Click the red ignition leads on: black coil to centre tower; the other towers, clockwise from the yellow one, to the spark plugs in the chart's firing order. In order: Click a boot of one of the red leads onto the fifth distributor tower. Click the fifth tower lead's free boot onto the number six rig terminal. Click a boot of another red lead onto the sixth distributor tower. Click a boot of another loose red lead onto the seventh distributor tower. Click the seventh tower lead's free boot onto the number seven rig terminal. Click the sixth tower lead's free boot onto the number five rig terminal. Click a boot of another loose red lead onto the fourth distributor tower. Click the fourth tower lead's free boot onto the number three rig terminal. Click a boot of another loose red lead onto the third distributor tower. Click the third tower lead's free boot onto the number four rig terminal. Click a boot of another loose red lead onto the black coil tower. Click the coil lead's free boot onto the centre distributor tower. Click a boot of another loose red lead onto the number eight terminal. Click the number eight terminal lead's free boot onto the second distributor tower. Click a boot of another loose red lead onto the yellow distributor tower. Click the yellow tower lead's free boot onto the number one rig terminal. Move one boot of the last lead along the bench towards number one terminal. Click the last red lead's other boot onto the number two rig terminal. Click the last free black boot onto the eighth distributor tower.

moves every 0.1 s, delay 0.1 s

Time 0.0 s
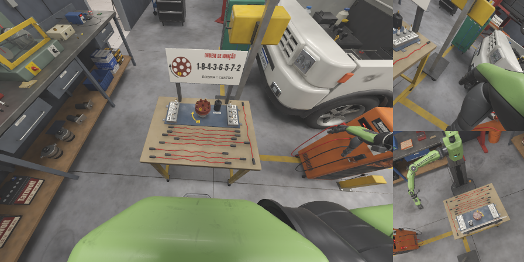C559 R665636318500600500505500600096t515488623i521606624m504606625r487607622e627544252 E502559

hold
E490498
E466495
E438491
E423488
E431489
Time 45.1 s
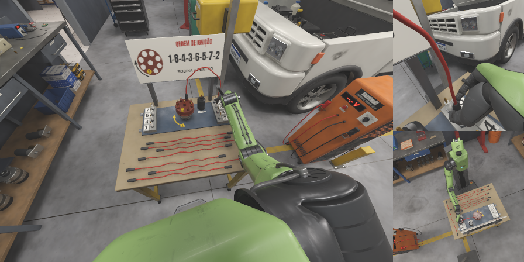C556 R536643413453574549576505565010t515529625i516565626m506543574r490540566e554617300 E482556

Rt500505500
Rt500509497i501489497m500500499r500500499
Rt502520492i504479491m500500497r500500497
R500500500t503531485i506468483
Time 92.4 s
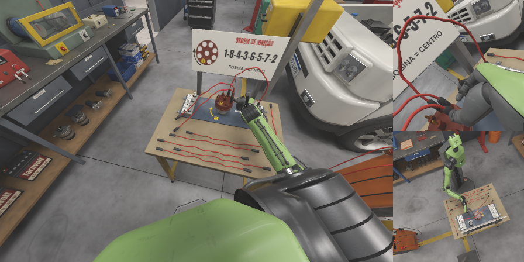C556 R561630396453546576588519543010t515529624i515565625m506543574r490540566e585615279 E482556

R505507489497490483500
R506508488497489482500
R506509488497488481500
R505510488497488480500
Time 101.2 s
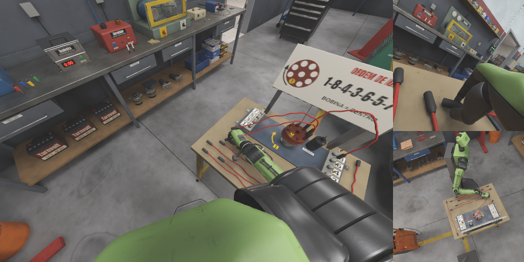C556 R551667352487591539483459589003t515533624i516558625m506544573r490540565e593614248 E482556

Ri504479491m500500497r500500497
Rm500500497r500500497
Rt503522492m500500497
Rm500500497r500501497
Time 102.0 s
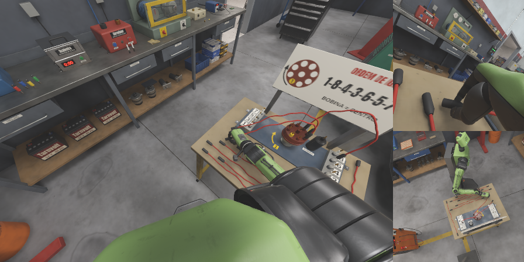C556 R551664352488591540479458588002t515534624i516558625m506544566r490542557e594613248 E482556

R509476511506491487500
R515480518506493484500
R519483524506495482500m500501499r500501499
R524485528506496480500
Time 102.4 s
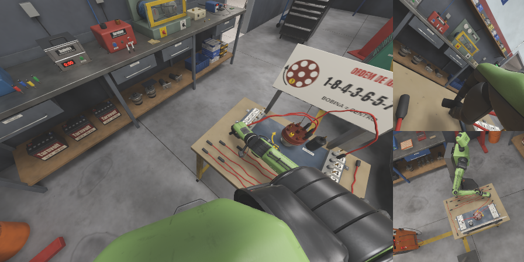C556 R556655358501588547461457581002t515534624i516558625m507544564r490543556e602606253 E482556

R527484531507497478500
R531483533506499477500
R533482535506500477500
R536481536505501476500
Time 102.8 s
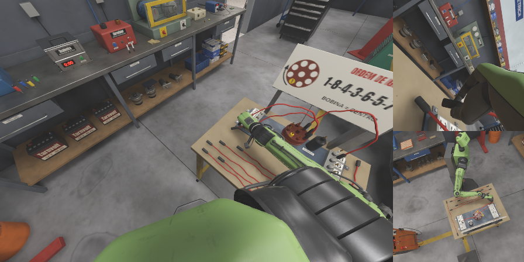C556 R569648371526580555446465576003t515534624i516558625m507545563r490543555e604602262 E482556

R539481536504503476500
R541481535503504477500
R542482534502505478500
R543484532500507480500
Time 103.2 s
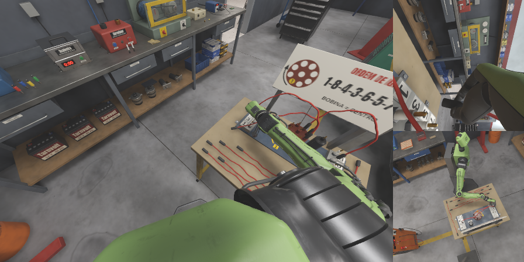C556 R585640384549566557440479577003t515534624i516558625m507545563r490543555e603601271 E482556

R542487529498508482500
R537495524497508487500
R530503519497508492500
R520510513498506498500
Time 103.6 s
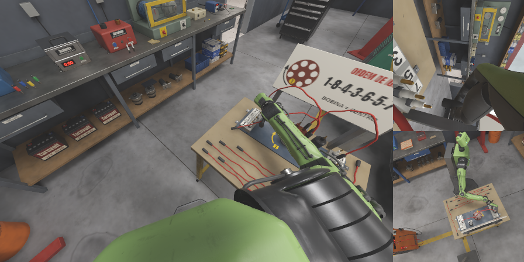C556 R605636396571551548446497584003t515534624i516558625m507545563r490543555e598603280 E482556

R511512508499505502500
R504509503t504522491
R501502501500501501500
hold
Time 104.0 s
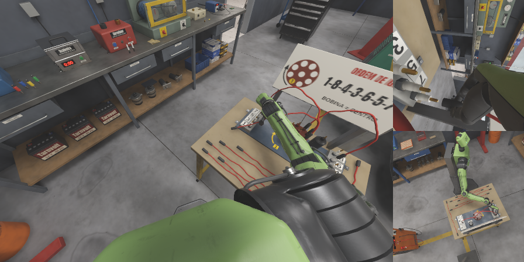C556 R609640399573553543451498587002t515534624i516558625m507545563r490543555e593605285 E482556

hold
R500502499
R500505499500499500500
R500506499
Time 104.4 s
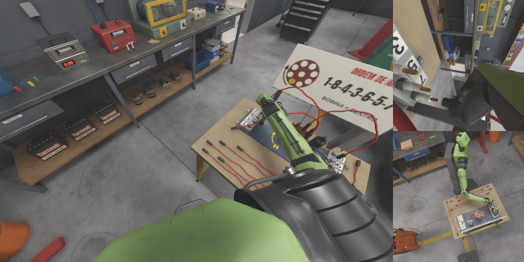C556 R609640399573553543451498587002t516534624i516558625m507545563r490543555e593605285 E482556

R500504499500499500500
R500503499
R499504500500499500500
R499504500
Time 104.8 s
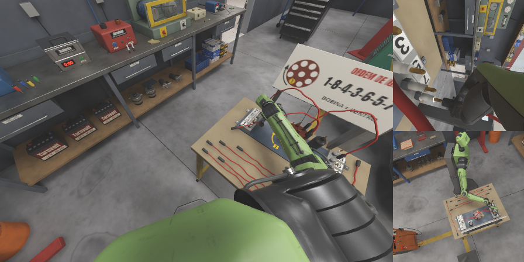C556 R609642398573553544449498586002t516534624i516558625m507545563r490543555e593605285 E482556

R500503500500499500500
hold
hold
R499500500
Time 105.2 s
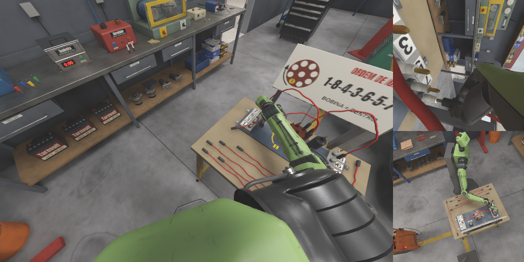C556 R609643398572553545449498586002t516534624i516558625m507545563r490543555e593606285 E482556

hold
hold
hold
R501503499500499500500t503525490i504476490
R501506498501498500500t504528488i505474488
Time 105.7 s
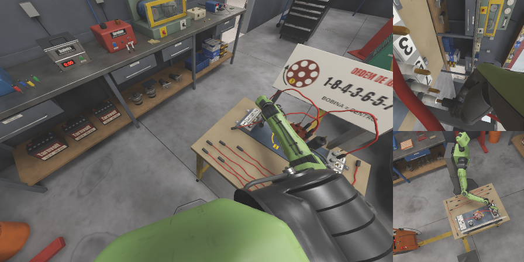C556 R609643399572553545449498586002t516534624i516558625m507545563r490543555e593606285 E482556

R502508498501497500500i505473487
R503510498
R503511498
R503511498499500500500
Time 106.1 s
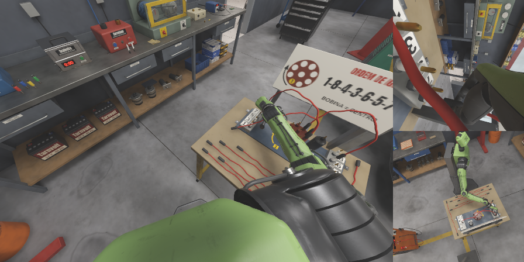C555 R609644399571552548446496584002t514535624i516559625m507545563r490543555e593606284 E482556

hold
R503507498499500500500
hold
hold
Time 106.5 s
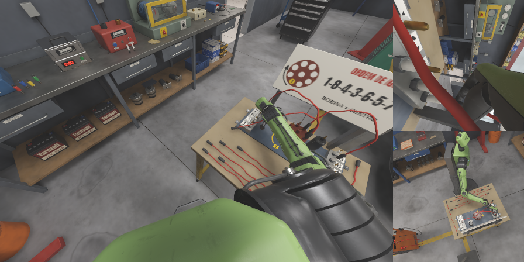C555 R610646399570552549445496583002t514535623i516559626m507545563r490543555e593606284 E482556

R503509497
R504511496t508539479i509461476r500500501
R506513494499500500500t509544472i511456469
R508515492498499500500t509544472i511455468
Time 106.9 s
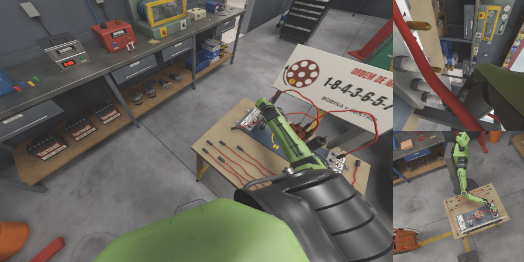C555 R610646399570552549445496583001t514536623i516559626m507545563r490543555e594606284 E482556

R509516491498499500500t509542473i511453467
R509517491t509535478i513447464
Rt509530481i514444463
Rt508530480i513443466
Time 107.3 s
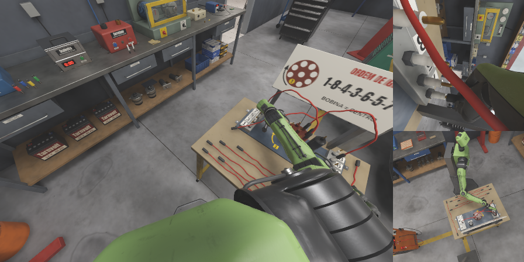C555 R612647397569551551443495582000t513548619i514570626m507545563r490543556e596605282 E482556

hold
hold
R501510498t505518490i507460486
R498506500t501502499i501492499
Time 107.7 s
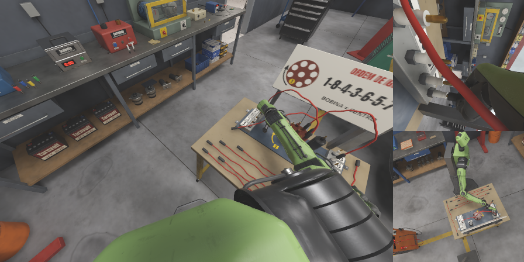C555 R612648397569552551443495582000t513550618i514572626m507545563r490543556e596605282 E482556

R497504501497502500500t500498500i500501500
R497502501498502500500t501499499i500503499
R496499501t501498500i500504500
R496497502t501491502i500505500m500499502r500499501
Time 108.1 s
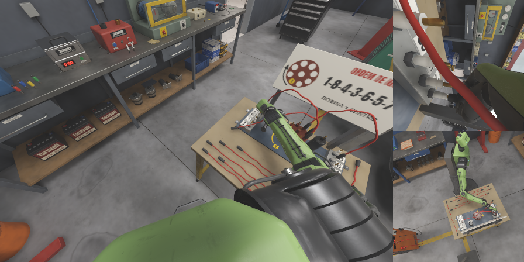C556 R611648396570553549444496583000t511546619i514573626m507545563r490543556e594606282 E482556

R496494503500501499500t503483504i501501500m500499505r500498505
R497491504500502500500t504479504i501496499m500498507r500497507
R497489504500502500500t502486503i501494499m500499507r500498506
R498489503500502500500t500495502m500500506r500499505
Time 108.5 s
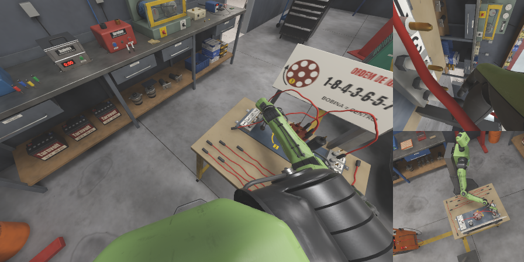C556 R610645397570553548446497584015t514529623i515575626m507544568r490541561e594606283 E482556

R499493502t500500501
R499497501i500499500
hold
hold
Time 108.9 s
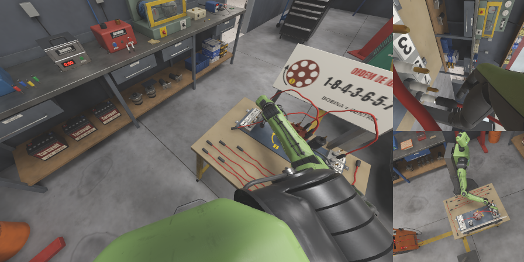C556 R609642398571552546447497585018t515524625i515571625m507544574r490540566e594605284 E482556

R500501499t500509500i500493500
R499502499t500506500i500496500
Rt500506500i500495500
Rt500505500i500495500
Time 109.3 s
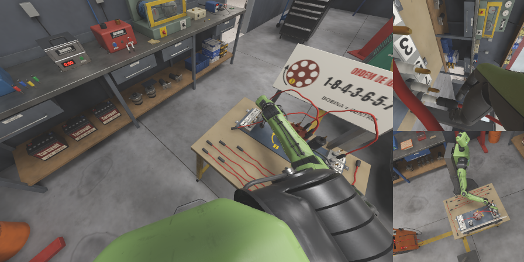C556 R609643398571553546447497585010t515530625i515566625m507544574r490540566e594605284 E482556

Rt500505500
Rt500505500i501495500
Rt500501499i501495500
Ri501495500
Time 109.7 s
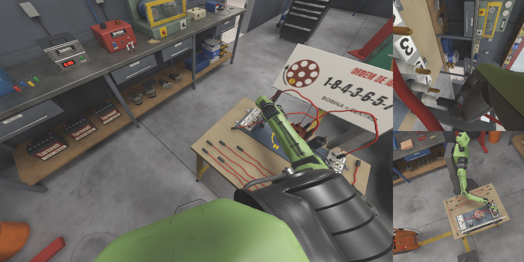C556 R609643398571553546447497585003t515534625i516561626m507544574r490540566e594605284 E482556

Rt501516494i502486495m500500499r500500499
Rt504531487i505473487m500500497r500500497
Rt506542477i508463477
Rt506541477i508463477m500500497r500500497
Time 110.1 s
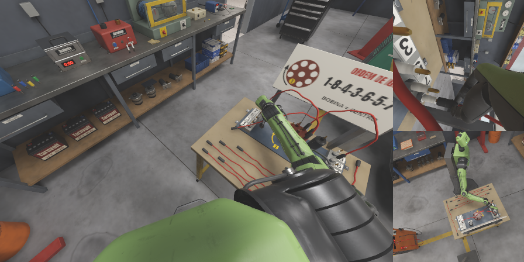C556 R609643398571553546447497585000t515537624i516558625m507544572r490540564e594605284 E482556

R501503500t507544473i510460472m500500497r500500497
R503505500t506541476i509462475m500500497
R504508498500499500500t505537480i507465480m500500497r500501497
R505510497t505532484i506469484m500500497
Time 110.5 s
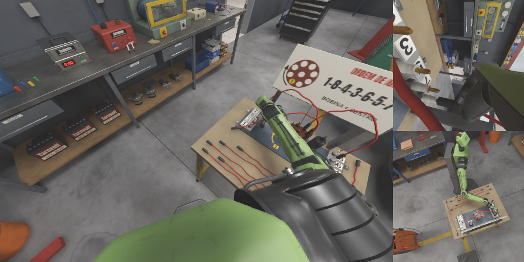C555 R609643398571552547447496585000t514539624i516558625m507544568r490540560e594605284 E482556

R507513496499499500500t504527488i505473488m500500497r500501498
R509516494t504522491i504477490m500500499r500501499
R511518493498499500500t503516494i503482493r500501501
R512521492t503510497i502486495m500500502r500500502
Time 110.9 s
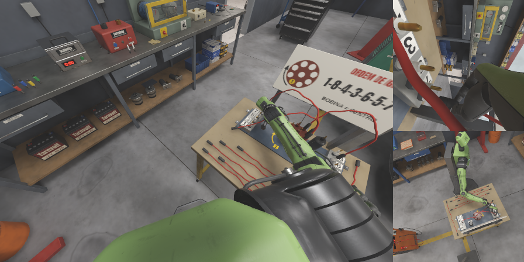C555 R610643398570551550444495583000t513541623i517562626m507544566r490542558e596605284 E482556

R512523491497500500500t502504499i500489497m500500503r500499503
R512523491i502487497m500500503
R511518494i503483496m499500503r500499502
R510509494498501499500i503478495r500500501
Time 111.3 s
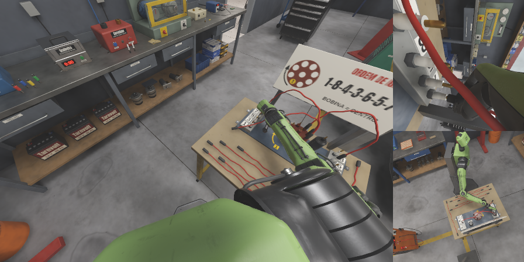C556 R612647396569552551443495582000t514543622i514570627m507544569r490541561e597605281 E482556

R506504493t501504499
Rt501504498i504477494
Rt501504498m500500499
R502503497t500499500i503479495m500500501r500500501
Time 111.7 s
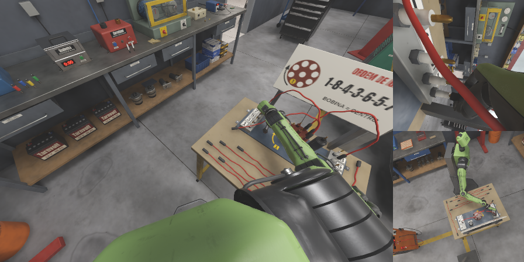C556 R613649395569552550443496582000t516547621i514571627m506544570r490541562e596605280 E482556

R498502499t500488502i502489497m500500502r500500502
R496501500499501500500t499479503i501498498r500499504
R495500501t500480502i501501498m500500502
R494500501m500500502
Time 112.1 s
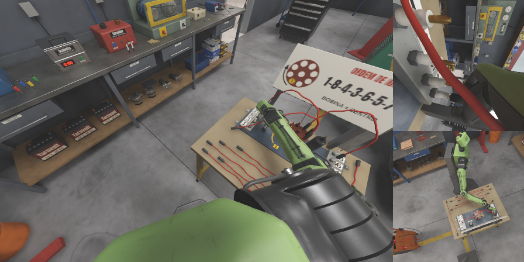C556 R611649396570552549444497583010t515532624i515570626m506544572r490540565e594606282 E482556

R494499502m500500502
R495494503500501500500i500498499
R496488504500502500500i500499500
R498485504500502500500
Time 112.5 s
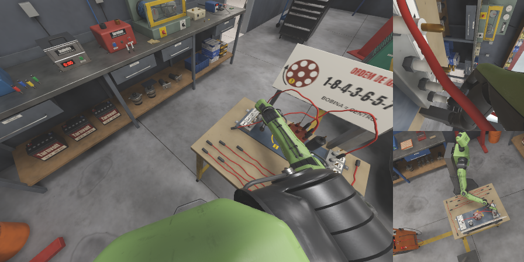C556 R609648397570553548445497583018t515524624i515570625m506544574r490540566e593607283 E482556

R499485503500502500500
R499489501500502500500
hold
R501500499
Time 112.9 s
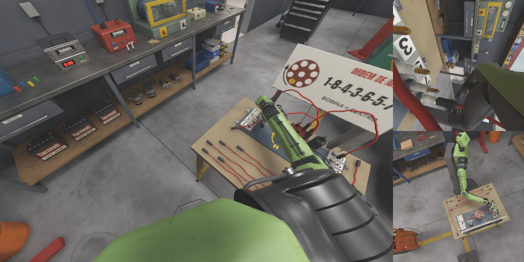C556 R609642398571552546447497585018t515524624i515570625m506544574r490540566e594605284 E482556

hold
Rt500501500i500499500
Rt500510500i500490500
R500501500t500504500i500496500
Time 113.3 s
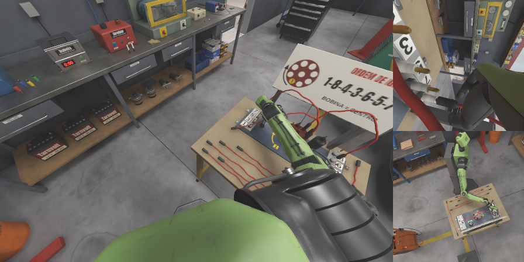C556 R609643398571552546447497585017t515524624i515570625m506544574r490540566e594605284 E482556

R501501499t500503500i500495500
Rt499503500i500495500
R500500500t500503500i500496500
Rt500503500i501495500
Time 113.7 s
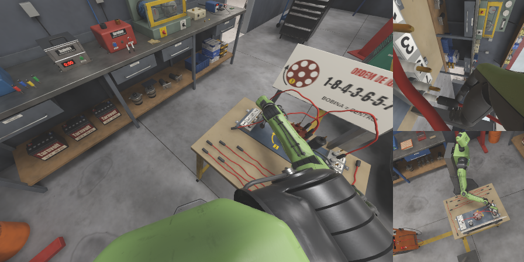C556 R609643398571552546447497585007t515530624i515562626m506544574r490540566e594605284 E482556

Rt500503501i500500499
Rt500503501i500501500
Rt500504500i500501500
Rt500506499
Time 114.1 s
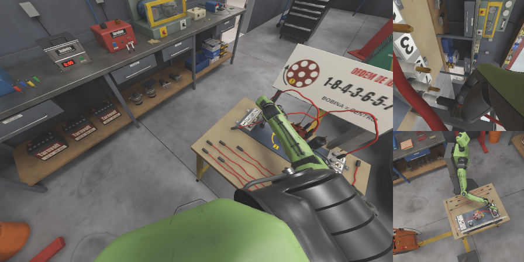C556 R609643398571552546447497585004t515534625i516562625m506544574r490540566e594605284 E482556

Rt500503500i500499500
Rt502513496i502487496m500500499r500500499
Rt503522491i504476491m500500497r500500497
Rt504527487i505472487
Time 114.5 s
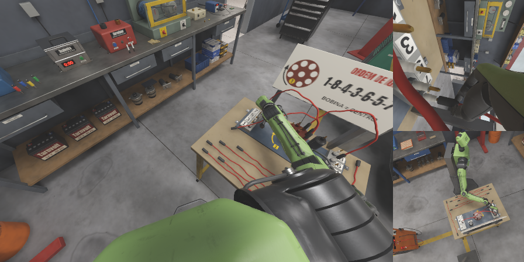C556 R609643398571552546447497585000t515537625i516561625m506544574r490540565e594605284 E482556

R501502500t504530485i505469484m500500497r500500497
R502504499t505533482i506466481m500500497r500500497
R503507498500499500500t506536479i507463478m500500497
R504509498t507541474i509460474m500500497r500500497
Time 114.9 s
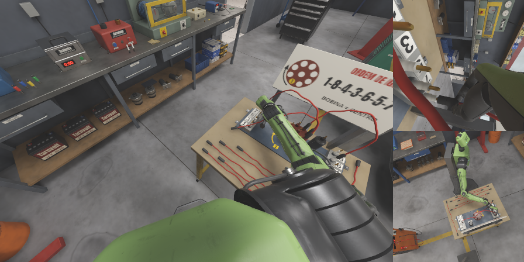C556 R610643398571552547447497585000t514540623i516559625m506544570r490540561e594605284 E482556

R506512496499499500500t508541474i510459473m500500497r500501497
R507515494m500500497
R508517493498499500500m500500497r500501498
R510519492
